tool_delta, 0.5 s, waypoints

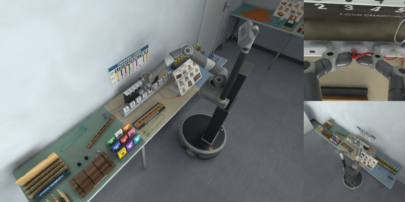R -82 1320 1245, -21 94 25, 68 -4 73, 6, tips 0 -16 157, 30 127 155, 0 13 159, -30 126 156. Base. Camera 1442, 0 76 65, 100 0 0

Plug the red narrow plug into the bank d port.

R501502500499500500517t500492501i500497502m500510501r500500500 B500500499
